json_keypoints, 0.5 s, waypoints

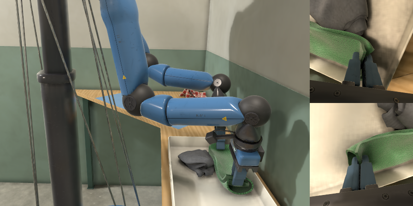R 388 -426 841, 6 23 -97, 22 94 24, 6. L 438 -220 840, -8 -34 -94, 22 91 -35, 11. Base. Camera 19 -987 1241, 22 94 -28, 98 -22 2
{"right": {"points": [381.4, -454.3, 957.1, 385.2, -438.6, 837.5, 391.0, -413.8, 843.9]}, "left": {"points": [447.4, -180.0, 953.0, 440.9, -206.1, 835.0, 434.2, -234.7, 845.8]}, "base": [0.0, 0.0, 0.000]}

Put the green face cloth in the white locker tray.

{"right": {"points": [381.9, -453.6, 943.4, 385.2, -438.0, 823.7, 391.1, -412.6, 830.2]}, "left": {"points": [447.1, -180.1, 939.7, 440.6, -208.3, 822.5, 434.8, -232.7, 831.7]}, "base": [-0.1, 0.0, 0.000]}
